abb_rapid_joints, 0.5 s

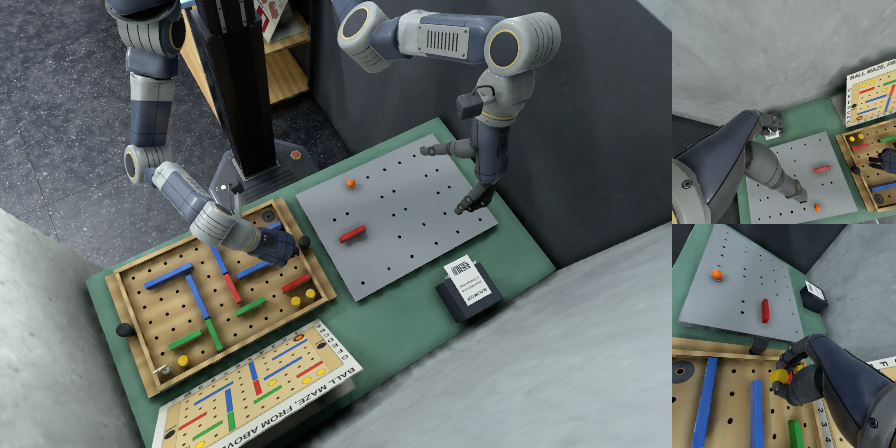R joints 43 40 -51 86 58 -84 -43, 519 -174 115, 0 0 -100, 52 86 0, 16, tips 16 32 124, 23 63 125, 6 62 126, -10 43 56, -22 42 51. L joints -16 107 45 26 -44 -105 14, 648 96 464, -30 -29 -91, -93 -13 34, 96, tips 15 12 123, 21 -106 124, 4 -106 125, -13 -107 122, -28 -104 102. Torso joints 620. Base. Camera 808 -269 1035, -29 26 -92, 50 86 8
T_ROB_R: MoveAbsJ [43.2,40.2,-50.7,85.7,58.3,-83.7,-43.4], vmax, fine, tool0;
T_ROB_R: g_MoveTo 15.7;
T_ROB_R: Set_thumb [15.6,31.8,124.5];
T_ROB_R: Set_index [23.4,62.7,124.7];
T_ROB_R: Set_middle [6.5,62.3,125.7];
T_ROB_R: Set_ring [-9.9,42.6,55.7];
T_ROB_R: Set_little [-21.8,41.9,50.8];
T_ROB_L: MoveAbsJ [-16.0,106.9,45.4,25.9,-43.6,-105.2,13.6], vmax, fine, tool0;
T_ROB_L: g_MoveTo 96.0;
T_ROB_L: Set_thumb [15.1,12.0,123.1];
T_ROB_L: Set_index [21.1,-105.7,124.2];
T_ROB_L: Set_middle [4.0,-106.2,125.3];
T_ROB_L: Set_ring [-12.5,-106.9,121.5];
T_ROB_L: Set_little [-28.1,-104.4,102.2];
Set_torso [619.5];
Set_base [0.0,0.0,0.0];

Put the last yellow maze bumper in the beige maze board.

T_ROB_R: MoveAbsJ [47.7,44.9,-47.7,69.4,64.2,-82.8,-60.7], vmax, fine, tool0;
T_ROB_R: g_MoveTo 0.7;
T_ROB_R: Set_thumb [14.6,43.8,120.5];
T_ROB_R: Set_index [22.5,58.0,123.2];
T_ROB_R: Set_middle [5.5,53.3,121.7];
T_ROB_R: Set_ring [-10.4,42.1,55.8];
T_ROB_R: Set_little [-21.4,41.9,50.7];
